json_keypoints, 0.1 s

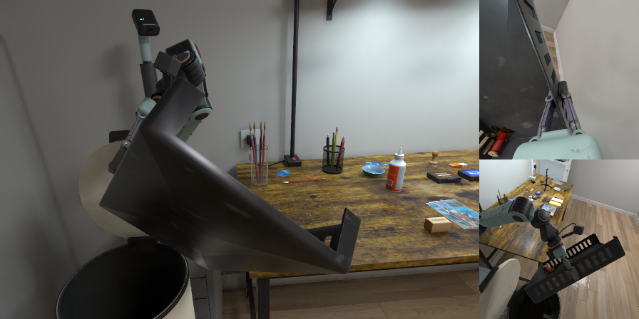R 80 -560 329, -39 -75 -53, -78 -4 63, 3. Camera 220 -900 458, 4 93 -36, 100 -6 -4
{"arm": {"points": [126.8, -470.4, 393.2, 88.6, -559.9, 322.0, 71.0, -560.8, 336.2]}}

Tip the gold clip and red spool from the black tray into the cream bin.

{"arm": {"points": [114.2, -454.1, 433.1, 68.1, -551.5, 379.4, 55.2, -551.8, 394.8]}}
